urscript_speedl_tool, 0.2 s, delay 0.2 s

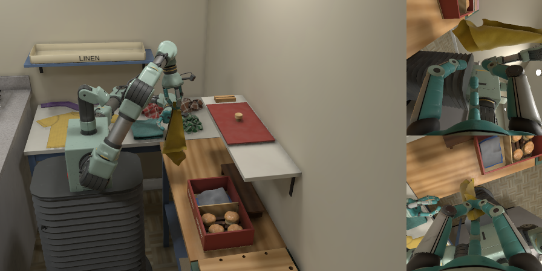R -84 740 1596, 20 98 -10, -57 3 -82, 0, tips 0 -6 148, 5 2 148, -6 7 149. L -136 950 1772, 4 17 -98, 50 -86 -13, 34, tips 0 26 147, 22 -12 147, -22 -12 146. Base. Camera 1156, 2 49 87, 100 -4 0

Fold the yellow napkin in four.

speedl(in_tool([-0.001, -0.006, 0.008, 0.00, -0.09, 0.65]), a=5) # right
rq_move(194) # right
set_thumb([0.000, 0.000, 0.000]) # right
set_index([0.000, 0.000, 0.000]) # right
set_middle([0.000, 0.000, 0.000]) # right
speedl(in_tool([0.009, 0.003, 0.005, -0.01, 0.02, 0.00]), a=5) # left
rq_move(193) # left
set_thumb([0.000, 0.000, 0.000]) # left
set_index([0.000, 0.000, 0.000]) # left
set_middle([0.000, 0.000, 0.000]) # left
set_base([0.000, 0.000, 0.00])
